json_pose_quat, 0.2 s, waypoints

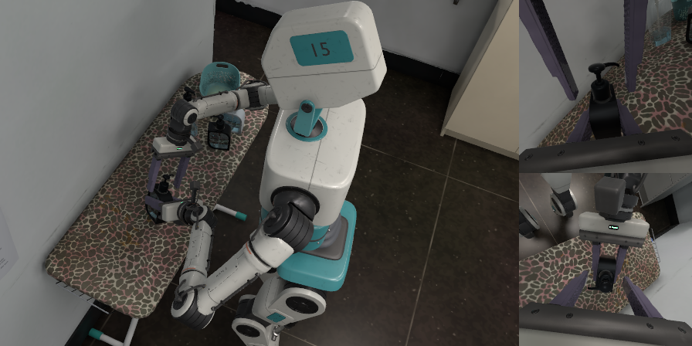R 455 -16 851, 13 38 -92, 65 66 37, 83. L 478 -1 785, 74 -42 -52, -64 -67 -37, 45. Base. Camera 48 920 2207, 8 -62 -78, -96 -25 10
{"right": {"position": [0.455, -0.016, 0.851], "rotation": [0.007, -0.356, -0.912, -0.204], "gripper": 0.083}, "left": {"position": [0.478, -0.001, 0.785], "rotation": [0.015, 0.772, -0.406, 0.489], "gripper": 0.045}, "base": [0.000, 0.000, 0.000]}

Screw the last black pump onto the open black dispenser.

{"right": {"rotation": [-0.038, -0.140, -0.969, -0.201]}, "left": {"position": [0.478, -0.001, 0.786], "gripper": 0.035}}
